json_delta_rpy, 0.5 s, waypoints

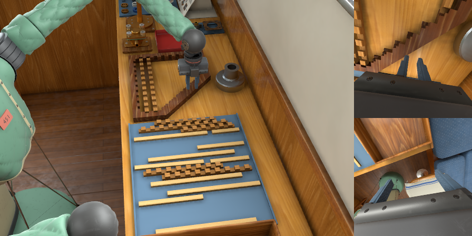R 568 -609 1074, 0 0 -100, 0 -100 0, 110. L 795 221 912, 0 0 -100, 99 11 0, 23. Base. Camera 706 -942 1871, 2 71 -70, 100 -2 0

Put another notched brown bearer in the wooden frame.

{"right": {"position": {"x": -0.1, "y": -0.2, "z": -0.4}}, "left": {"position": {"x": -19.1, "y": -164.6, "z": -9.0}, "rotation": {"roll": -0.2, "pitch": 0.0, "yaw": 0.0}}, "base": {"forward": 0.0, "left": -0.1, "turn_left": 0.0}}
